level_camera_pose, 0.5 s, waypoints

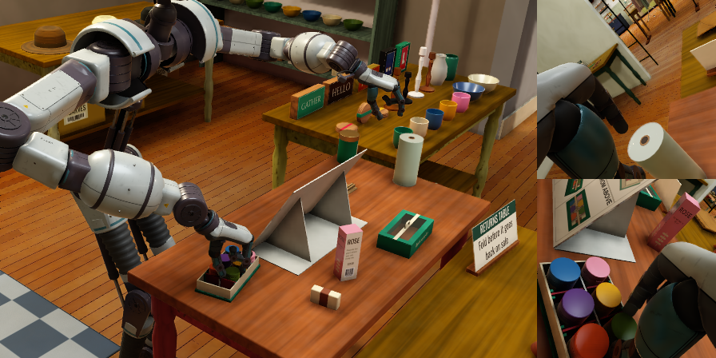R -33 982 1455, 4 100 1, 94 -4 34, 19, tips 21 30 153, 23 84 155, 9 56 78. L 459 785 2144, 34 94 4, -92 32 22, 29, tips 21 -24 153, 22 -92 155, 9 -54 93. Base. Camera 1039, 3 44 90, 100 -6 0
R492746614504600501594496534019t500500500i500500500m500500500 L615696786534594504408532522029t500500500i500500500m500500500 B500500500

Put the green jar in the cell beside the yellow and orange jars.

R492746614504600501594496534025t500496500i500503500
